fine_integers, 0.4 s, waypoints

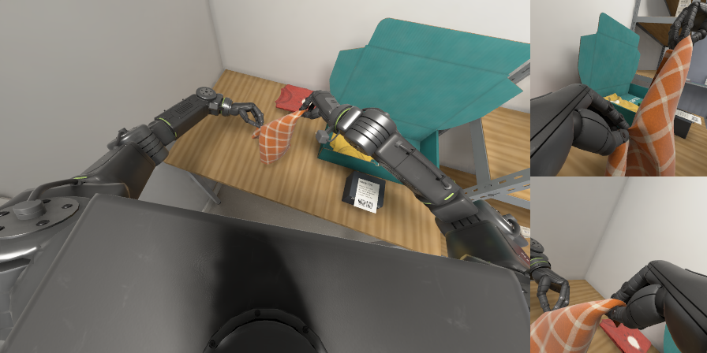R 492 -28 1107, 29 47 -83, 83 30 47, 0, tips 11 37 104, 19 41 105, 5 42 106, -10 38 102, -23 40 92. L 533 110 976, -49 -70 -52, -68 68 -27, 0, tips 12 -38 102, 17 -47 105, 3 -45 105, -11 -41 102, -23 -43 92. Base. Camera 113 11 1489, 40 7 -91, 18 -98 0
49215,-2753,110749,-16073,-25300,-9130,0,1077,3666,10402,1905,4095,10517,504,4189,10624,-1021,3830,10229,-2303,3972,9185,53308,11005,97636,6943,-20965,7399,0,1246,-3779,10235,1715,-4704,10525,329,-4539,10459,-1079,-4086,10245,-2335,-4314,9207,0,0,0

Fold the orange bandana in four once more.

49110,-2776,110774,-16077,-25306,-9129,0,1580,5951,9304,1539,2660,9772,431,3303,10139,-1021,3825,10229,-2309,3966,9184,53260,11000,97626,6935,-20959,7402,0,1465,-5107,9577,1660,-3622,10098,374,-4060,10226,-1079,-4080,10245,-2328,-4311,9207,8,1,0
